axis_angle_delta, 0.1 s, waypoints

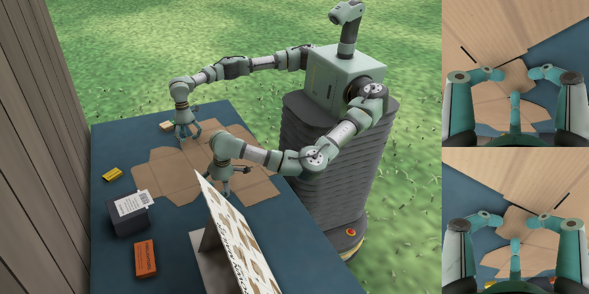R 657 -154 14, -2 20 -98, -11 97 20, 42, tips 0 -32 135, 24 14 132, -24 14 133. L 621 180 12, 2 -20 -98, -11 97 -20, 43, tips 0 32 135, 24 -14 132, -24 -14 132. Base. Camera 865 1004 853, -24 -76 -61, -95 32 -3

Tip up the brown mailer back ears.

right position: -2.1 -1.3 0.1; rotation: 0.10 0.01 -1.00 5.8; gripper: 3.8; thumb: 0.0 0.6 -0.3; index: 0.0 0.0 0.0; middle: 0.0 0.0 0.0
left position: 1.5 -1.5 0.2; rotation: 0.00 0.01 -1.00 6.1; gripper: 3.9; thumb: 0.0 -0.7 -0.4; index: 0.0 0.0 0.0; middle: 0.0 0.0 0.0
base: -0.1 0.0 0.0
